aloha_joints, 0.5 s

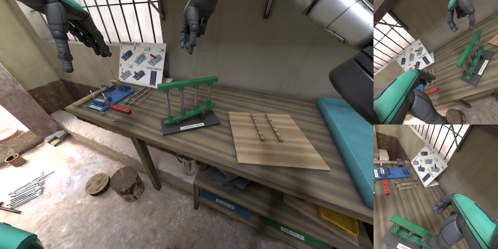R joints 114 -4 -62 44 75 -80 26, 625 115 1169, -8 19 -98, 90 43 1, 55, tips 15 11 124, 24 81 125, 6 82 125, -10 40 66, -22 39 60. L joints 129 76 -74 113 91 -98 37, 439 312 1180, 0 0 -100, -100 0 0, 96, tips 15 12 123, 21 -106 124, 4 -106 125, -13 -107 122, -28 -104 102. Torso joints 203. Base. Camera 164 19 1258, 73 18 -66, 20 -98 -4
[2.253, 1.330, -1.299, 1.977, 1.596, -1.711, 0.645, 1.00, 0.015, 0.012, 0.123, 0.021, -0.106, 0.124, 0.004, -0.106, 0.125, -0.013, -0.107, 0.122, -0.028, -0.104, 0.102, 1.995, -0.063, -1.082, 0.761, 1.311, -1.395, 0.448, 0.58, 0.015, 0.011, 0.124, 0.024, 0.081, 0.125, 0.006, 0.082, 0.125, -0.010, 0.040, 0.066, -0.022, 0.039, 0.060, 0.203, 0.000, 0.000, 0.000]

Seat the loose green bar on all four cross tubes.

[2.253, 1.330, -1.299, 1.977, 1.596, -1.710, 0.644, 1.00, 0.015, 0.012, 0.123, 0.021, -0.106, 0.124, 0.004, -0.106, 0.125, -0.013, -0.107, 0.122, -0.028, -0.104, 0.102, 2.019, -0.073, -1.100, 0.731, 1.338, -1.392, 0.437, 0.57, 0.015, 0.012, 0.124, 0.024, 0.082, 0.125, 0.006, 0.082, 0.125, -0.010, 0.040, 0.066, -0.021, 0.039, 0.060, 0.204, 0.000, 0.000, 0.000]
